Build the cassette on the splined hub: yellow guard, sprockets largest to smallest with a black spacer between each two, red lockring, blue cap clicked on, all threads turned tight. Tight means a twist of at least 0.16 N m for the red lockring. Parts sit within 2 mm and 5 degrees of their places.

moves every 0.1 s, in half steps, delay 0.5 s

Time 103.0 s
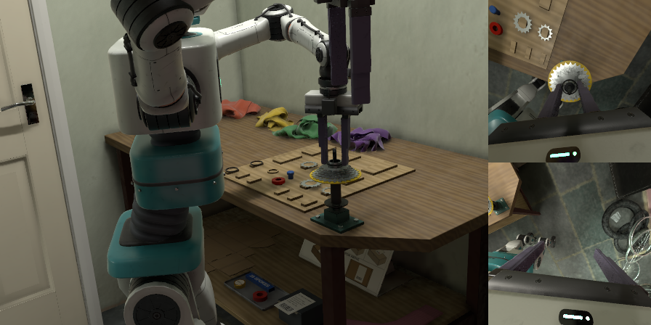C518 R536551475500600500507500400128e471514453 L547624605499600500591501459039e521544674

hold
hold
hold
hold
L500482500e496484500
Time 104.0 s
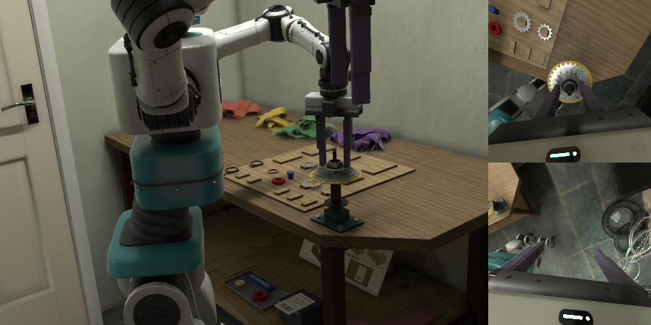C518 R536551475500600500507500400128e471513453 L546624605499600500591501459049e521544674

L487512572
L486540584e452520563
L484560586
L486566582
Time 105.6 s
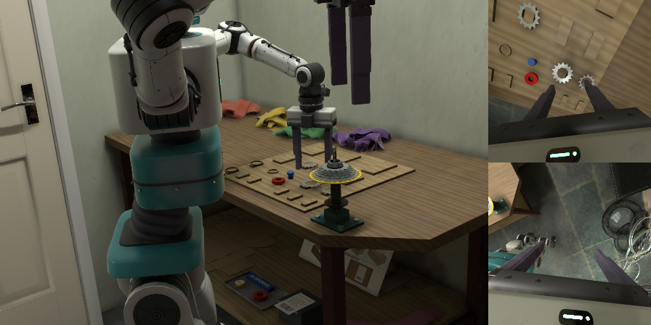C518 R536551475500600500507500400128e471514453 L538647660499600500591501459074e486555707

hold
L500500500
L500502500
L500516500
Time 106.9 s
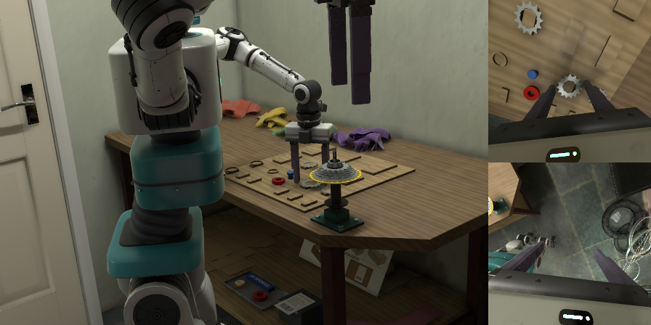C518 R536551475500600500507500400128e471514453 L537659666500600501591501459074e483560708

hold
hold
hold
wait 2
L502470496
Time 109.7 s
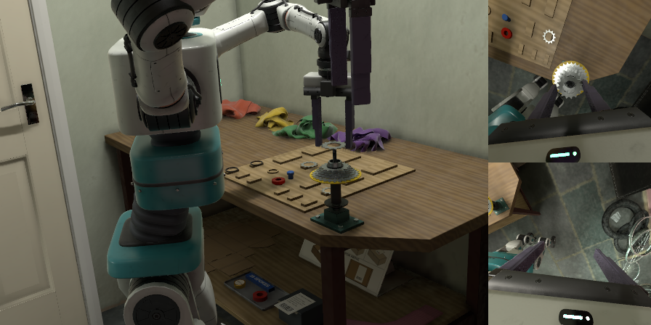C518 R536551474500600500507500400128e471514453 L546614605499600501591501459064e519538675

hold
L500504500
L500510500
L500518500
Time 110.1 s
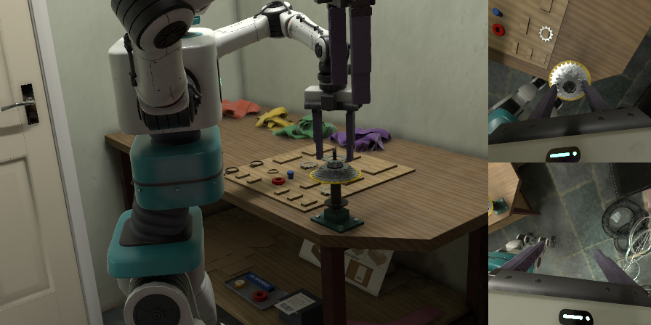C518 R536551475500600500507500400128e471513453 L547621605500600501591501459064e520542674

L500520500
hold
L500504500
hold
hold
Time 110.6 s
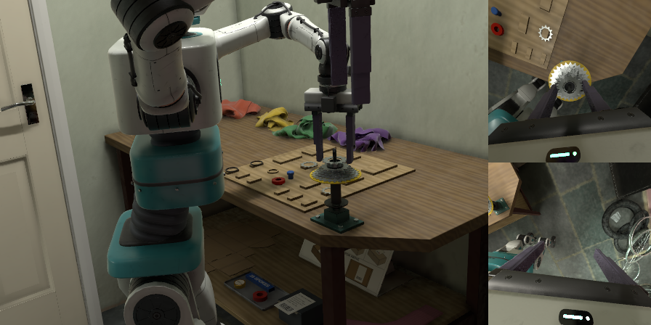C518 R536551475500600500507500400128e471514453 L547622605500600501591500459064e520542674

L500500500500500500510
hold
hold
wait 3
L500494500
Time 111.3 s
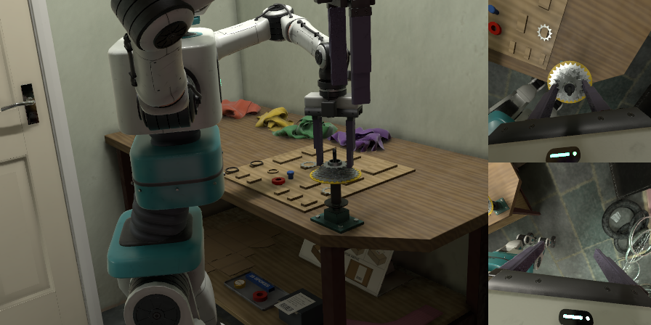C518 R536551475500600500507500400128e471514453 L547625605500600501591500459064e521544674

L500470500
L500444502
L495436509
L486444520e480470518
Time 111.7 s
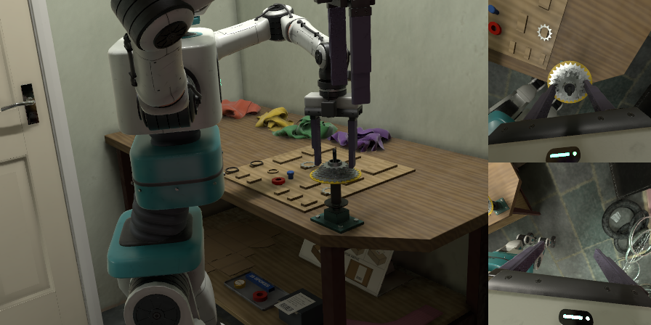C518 R536551475500600500507500400128e471514453 L547625605500600501591500459074e521544674

L475466535e471480533
L467490552e463494548
L461510570
L458522585
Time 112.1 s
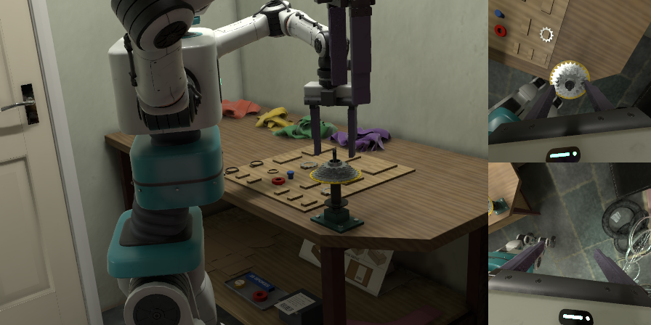C518 R536551475500600500507500400128e471513453 L546616605500600500591500459074e520541674

L457532591
L459536591
L459536591
L459536591
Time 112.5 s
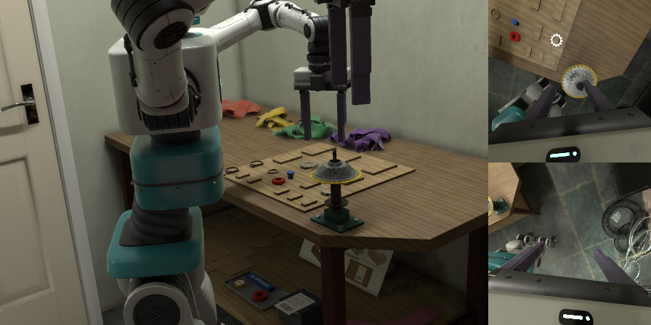C518 R536551475500600500507500400128e471514453 L541611615500600500591500459074e513537682

L459538589
L457538589
L454538587
L452536585502500502476
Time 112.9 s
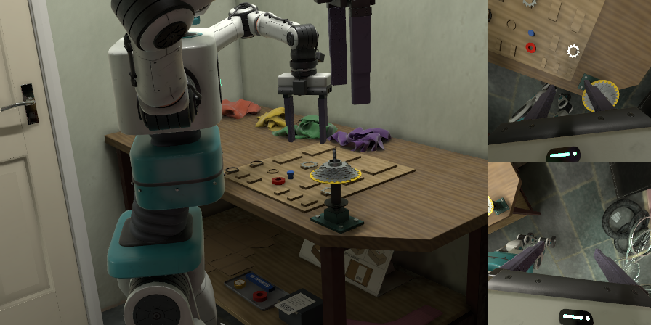C518 R536551475500600500507500400128e471514453 L532618635500600500591500459074e498543699

L448536586
L444536582
L442536580
L442536578e390530483
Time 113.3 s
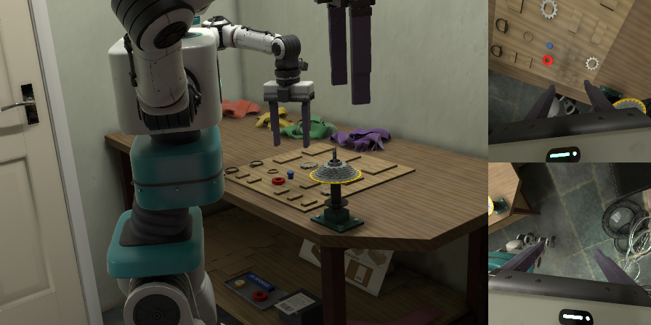C518 R536551475500600500507500400128e471514453 L522626655500600500591500459074e476552710

L437538577
L435538573500500500500
L431536571
L431534569e413510458
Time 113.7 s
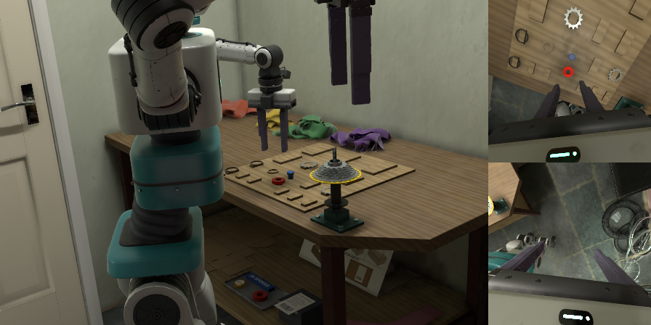C518 R536551475500600500507500400128e471514453 L512633671500600500591500459050e451559714

L432534567e428508459
L434532565e442504462
L445526552
L461520536
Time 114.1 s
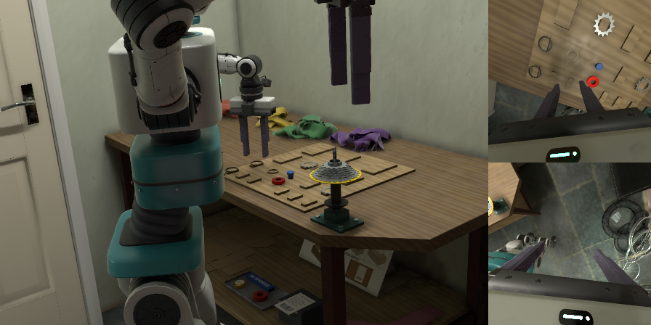C518 R536551475500600500507500400128e471513453 L496643690500600500591500459050e427565708

L480512520
hold
hold
hold
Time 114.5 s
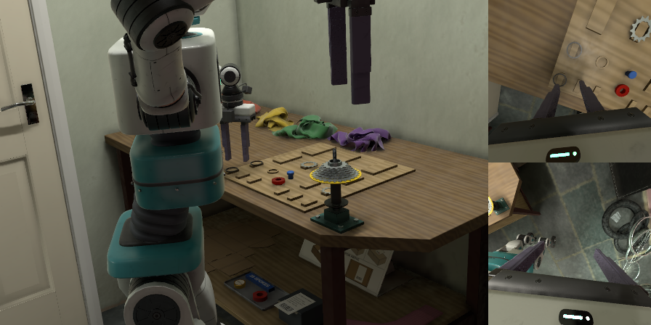C518 R536551475500600500507500400128e471514453 L482650705500600500591500459050e410566699

L500514500
L500530502
L500532502
L500526500
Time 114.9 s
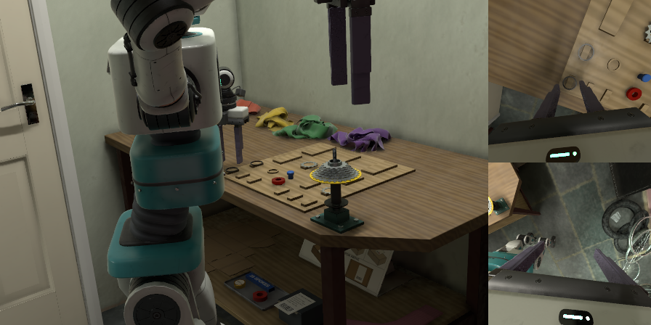C518 R536551475500600500507500400128e471513453 L478652709500600500591500459050e406566697

L500514500e500506500
Le498506498
hold
L500500500500500500480
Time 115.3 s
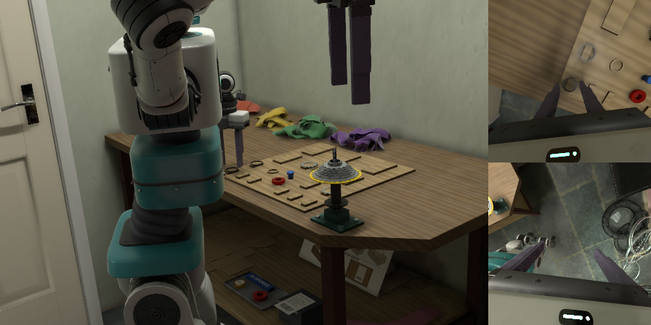C518 R536551475500600500507500400128e471513453 L478656709499600500591501458050e407566697

hold
hold
hold
hold
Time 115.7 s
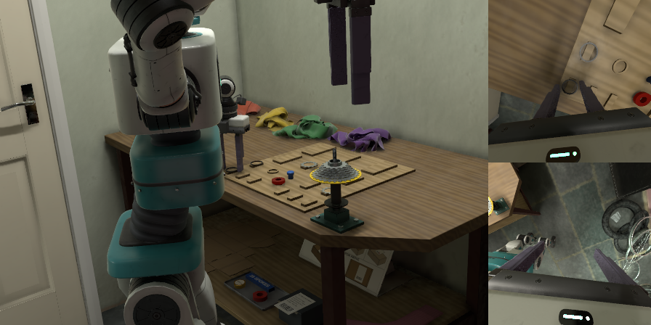C518 R536551475500600500507500400128e471514453 L478659709499600500591501459050e408567698

hold
hold
hold
L506470495
L515442486
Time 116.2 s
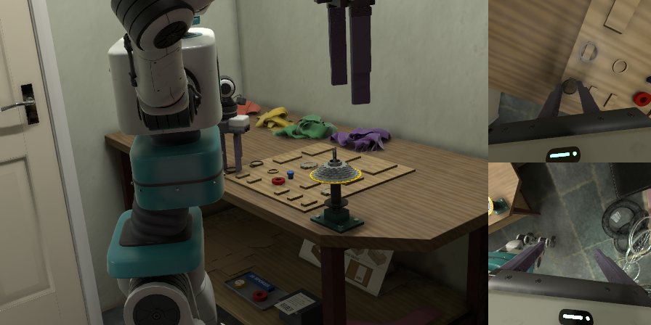C518 R536551475500600500507500400128e471514453 L478659709499600500591501459039e408567698

L531442469e511500509
L551452451e535506525
L566460439e556500539
L571464431e575496545
L573466428e583494544
L571466429
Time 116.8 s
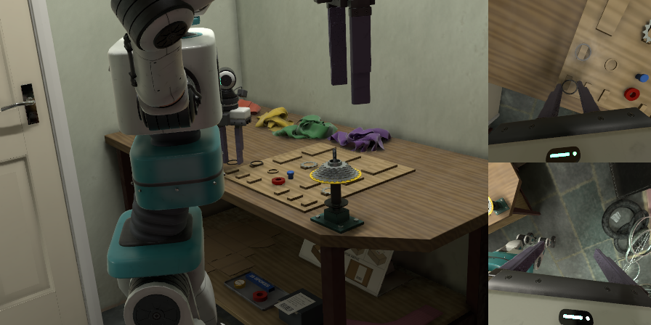C518 R536551475500600500507500400128e471514453 L480651707500600501591500459039e408566698

L569464427
L567464423
L564464419
L560464418
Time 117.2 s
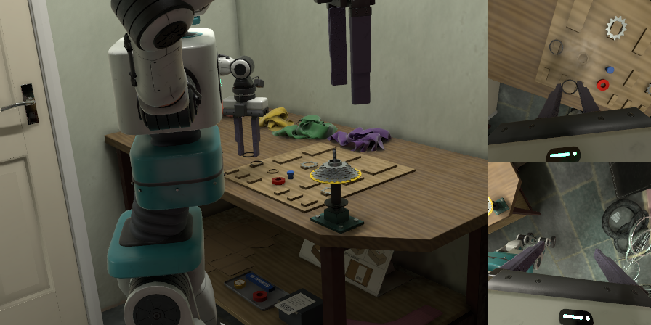C518 R536551475500600500507500400128e471514453 L495642692499600501591501459039e420566705

L556464414
L552464412
L547464411
L545464409e607456465
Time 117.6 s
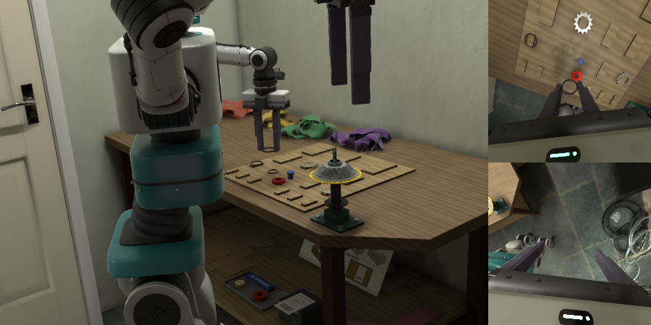C518 R536551475500600500507500400128e471513453 L510634675499600501591501459039e443561713

L543464409e602456456
L543462409
L541464407
L541466407
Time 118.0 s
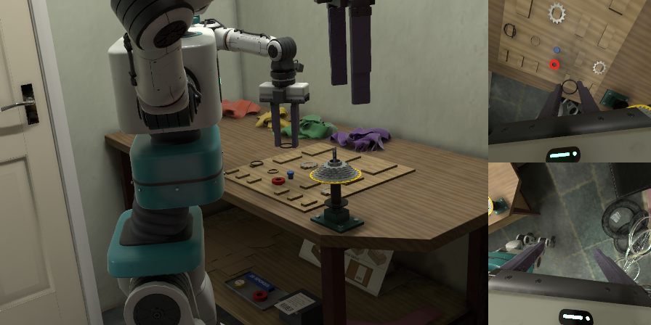C518 R536551475500600500507500400128e471513453 L522626656499600501591501459039e469554712

L543466407
L545470409e570470421
L546482415
L545496425
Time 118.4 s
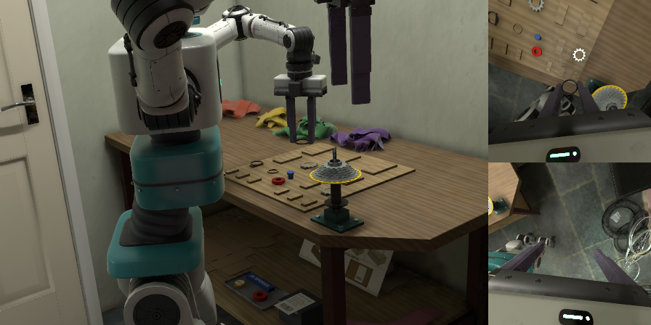C518 R536551475500600500507500400128e471513453 L531618636499600501591501459039e493545702

L533518448
L519536472
L509546489
L504544500
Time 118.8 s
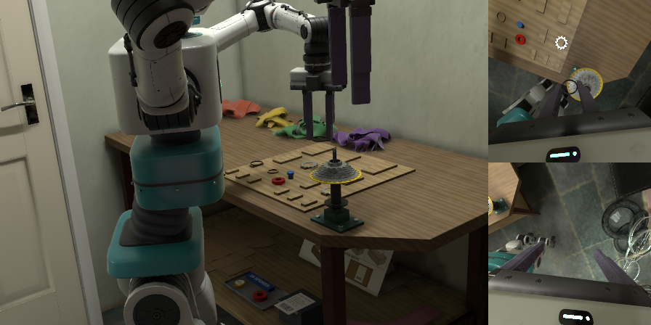C518 R536551475500600500507500400128e471514453 L540611615499600501591501459039e510538686

L500528502
hold
hold
hold
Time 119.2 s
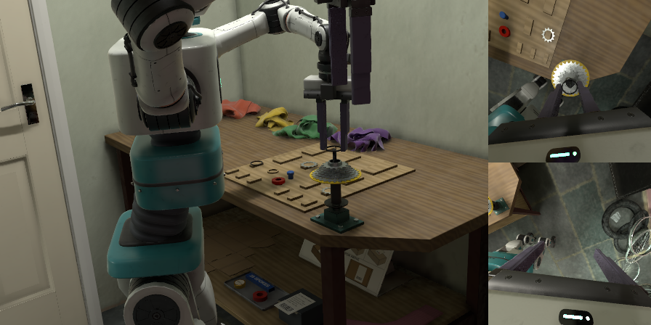C518 R536551475500600500507500400128e471514453 L546616605499600501591501459039e519539674

L500504500500498500500
L500510500
L500514500
L500514500
hold
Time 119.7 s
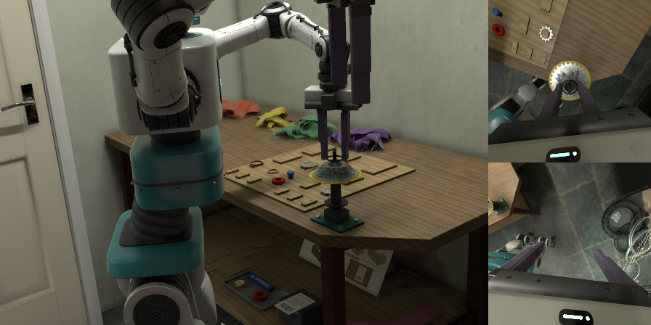C518 R536551475500600500507500400128e471514453 L547621605500600500591500459039e520542674

hold
hold
L500500502500500500510
hold
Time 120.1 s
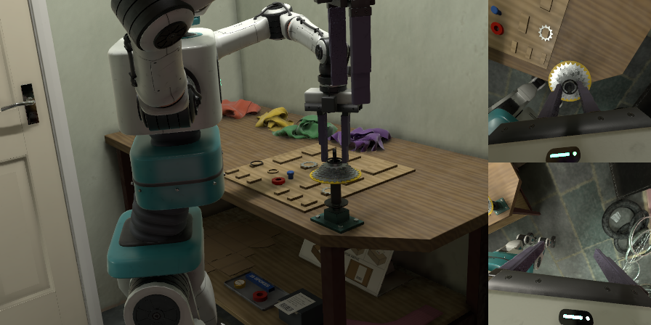C518 R536551475500600500507500400128e471514453 L547622605499600500591500459039e520543674

hold
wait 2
L500500498
L500484498
L500454500e494472499
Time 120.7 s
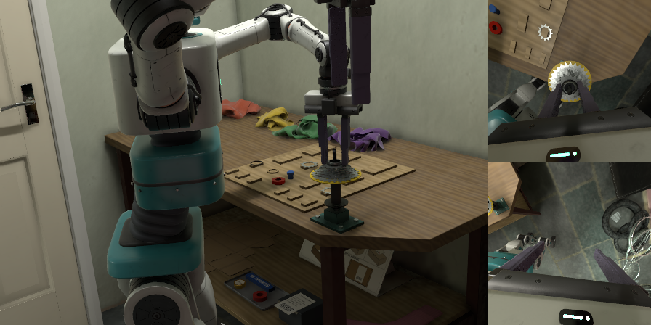C518 R536551475500600500507500400128e471514453 L547623605499600500591500459039e520543674

L499438508500500500517
L498444520
L496462539
L496484559
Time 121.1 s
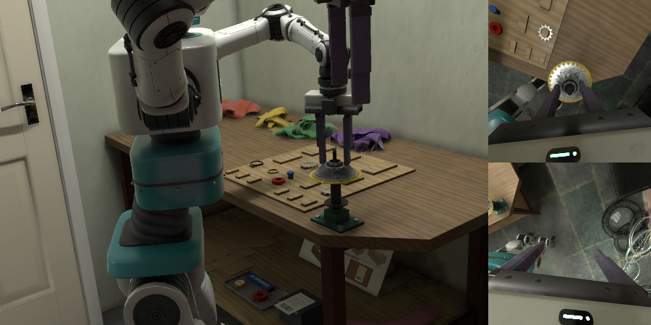C518 R536551475500600500507500400128e471514453 L547623605499600500591501459049e520543674

L494508577
L493526591
L492538597e444520562
L492544597
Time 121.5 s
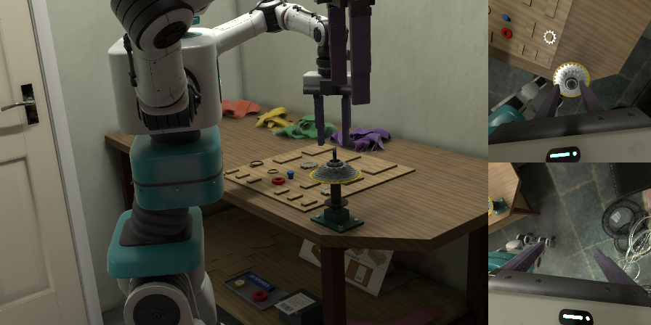C518 R536551475500600500507500400128e471514453 L546611608500600500591500459049e518538676

L493544595
L492546597
L492546597
L492546597502500500500
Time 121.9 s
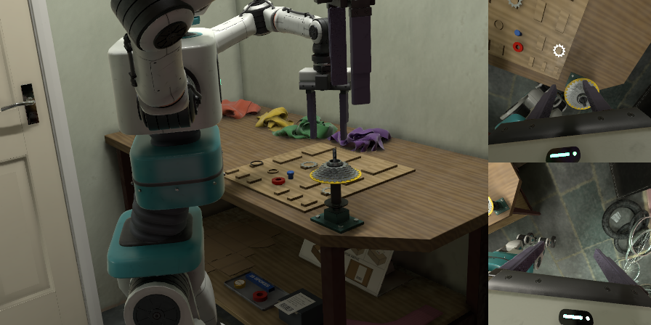C518 R536551475500600500507500400128e471514453 L545614626499600500591500459066e508541689

L491544595
L491544595
L494546597e450514519
L494546597
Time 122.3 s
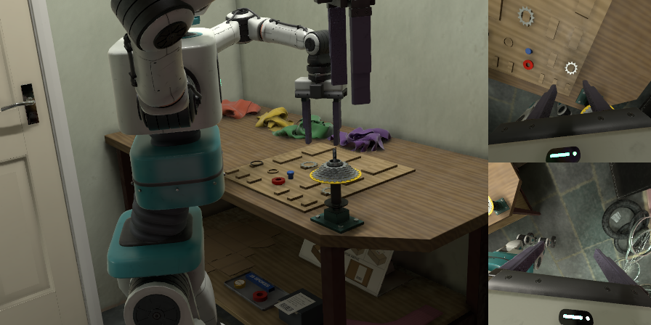C518 R536551475500600500507500400128e471514453 L544624648499600499591500459066e495547702

L491544595
L489546596
L493544595
L495542593
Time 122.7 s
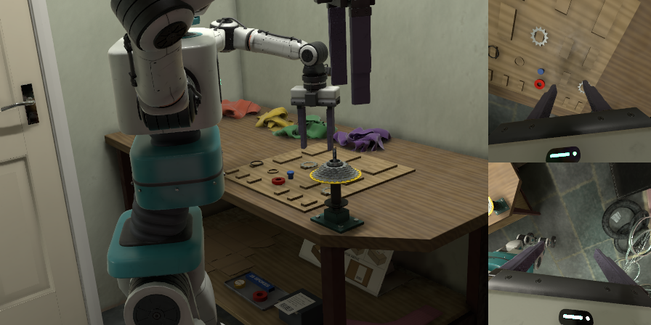C518 R536551475500600500507500400128e471514453 L542634669499600500591501459066e481553709

L494536581
L494528561
L498516538
L500506516
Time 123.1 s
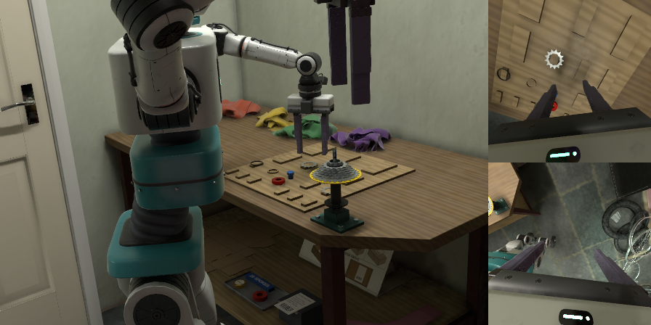C518 R536551475500600500507500400128e471514453 L540644691499600500591501459066e472557712

hold
hold
hold
hold
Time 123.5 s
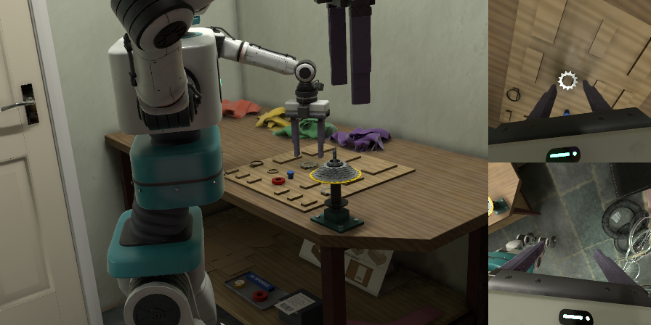C518 R536551475500600500507500400128e471514453 L539652707499600500591501459066e469559712

L500516500
L500530500500502500500
L500532500
L500526500
L500516500e504498500
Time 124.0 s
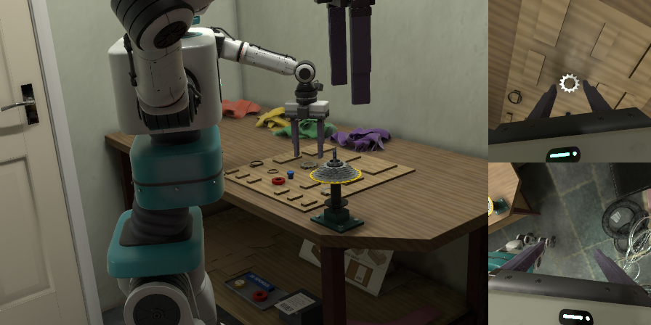C518 R536551475500600500507500400128e471513453 L539652708499600500591501459066e469559712

Le504494500
hold
L500500500500500500480
hold
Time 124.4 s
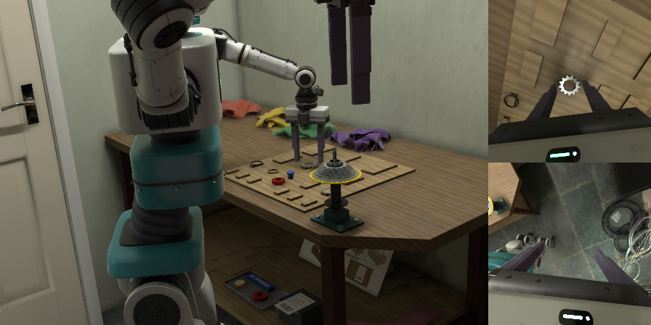C518 R536551475500600500507500400128e471513453 L540657708499600500591501458066e471560712

hold
hold
hold
hold
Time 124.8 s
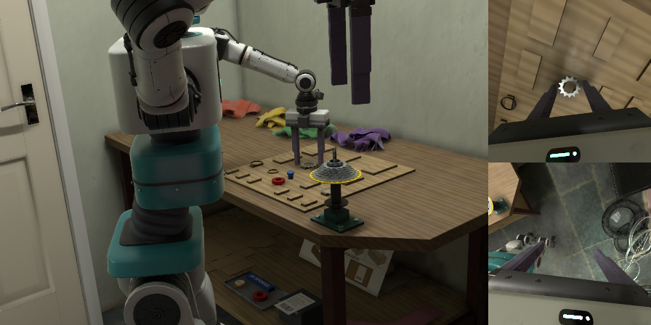C518 R536551475500600500507500400128e471513453 L539659708499600500591501458066e472560712

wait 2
L499468492
L500438480
L503434453
L506444423
L509452407
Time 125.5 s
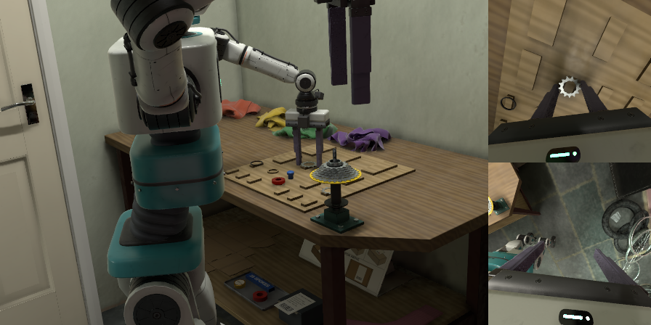C518 R536551475500600500507500400128e471513453 L539659708499600500591501458056e472560712

L508454403
L508456401e533482491
L508456399e543478488
L508456399e547480485
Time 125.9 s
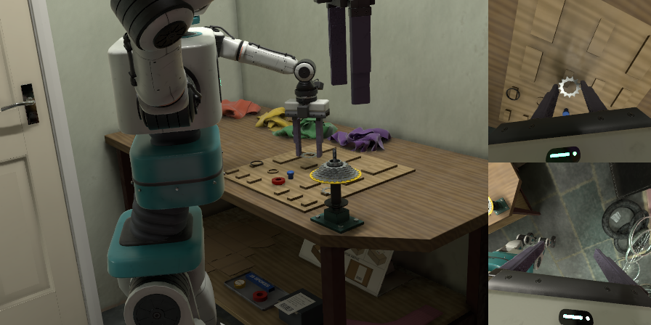C518 R536551475500600500507500400128e471513453 L540649703500600500591500458056e469558712

L508456399e552478481
L508456401
L508456401
L508456401
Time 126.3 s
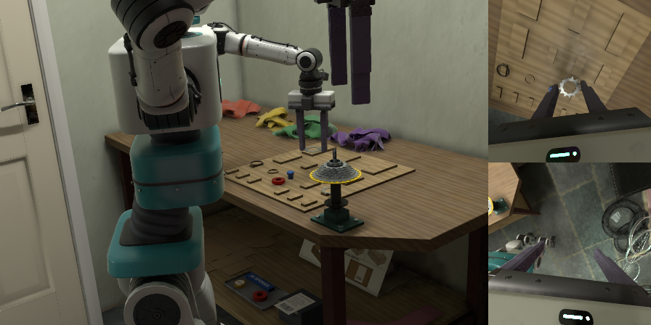C518 R536551475500600500507500400128e471513453 L541638681500600501591500458056e474555711

L508456399
L508456399e565466449
L510456400e563462443
L510456400
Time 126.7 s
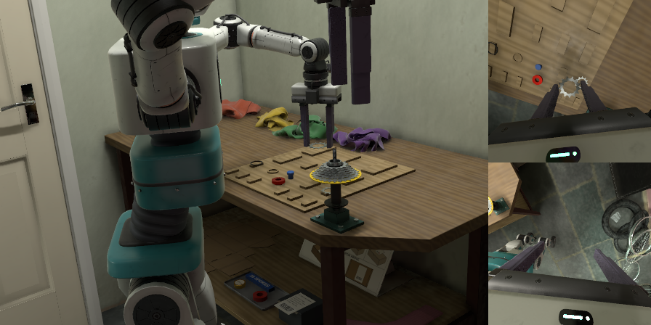C518 R536551475500600500507500400128e471514453 L543628659500600501591501458056e486550706

L508462399
L508476403
L507494411
L504518437
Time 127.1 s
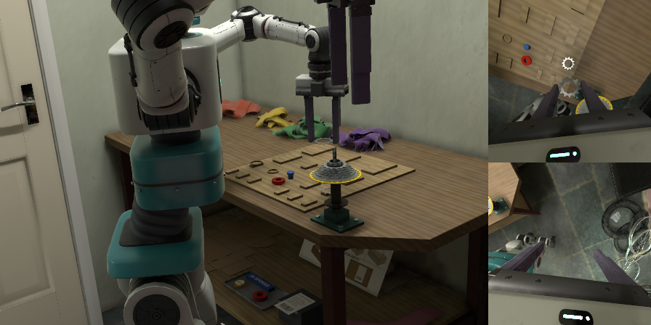C518 R536551475500600500507500400128e471514453 L544619636500600501591501458056e501544697

L503536468e519508474
L503546488
L502546498
L500528500
